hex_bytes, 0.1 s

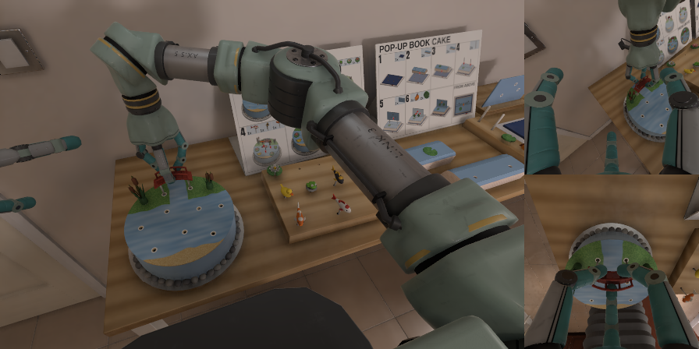R -202 402 398, 5 100 -7, 98 -6 -18, 24, tips 0 -16 146, 15 9 146, -23 13 147. L -334 243 272, 19 46 86, 96 -28 -6, 142, tips 0 82 147, 71 -41 147, -71 -41 147. Base. Head -19 46. Camera 551, 0 72 69, 100 0 0

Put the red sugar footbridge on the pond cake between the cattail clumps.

8007FF82B800800800EF4800800800800800800800800800800800800800800800000800800800800800800800800800800800800800800
